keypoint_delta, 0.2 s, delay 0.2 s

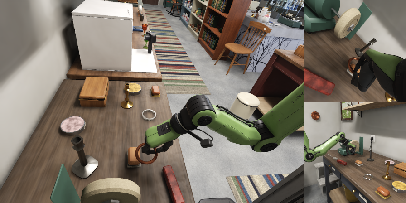R 59 488 316, -3 99 12, -98 0 -20, 0, tips 18 37 105, 19 55 107, 6 44 65, -10 43 57. Camera 1442, 7 64 76, 99 -10 0

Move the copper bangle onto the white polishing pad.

R468517476511492535505498524t500502499i500497498m500500500r500500500
